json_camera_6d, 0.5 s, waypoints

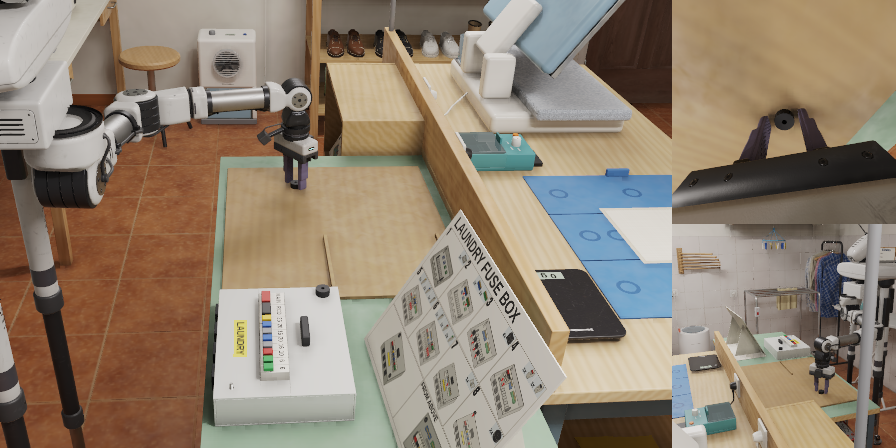R -99 -106 1886, -3 86 51, -69 -39 62, 39. Base. Camera 881, 4 -87 -50
{"arm": {"position": [-0.099, -0.106, 1.886], "rotation": [-0.726, 0.330, -0.603, -0.687, -0.385, 0.617], "gripper": 0.039}, "base": [0.000, 0.000, 0.000]}

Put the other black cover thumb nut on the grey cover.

{"arm": {"position": [-0.099, -0.105, 1.886], "rotation": [-0.726, 0.330, -0.603, -0.687, -0.385, 0.616], "gripper": 0.002}, "base": [0.000, 0.000, 0.000]}
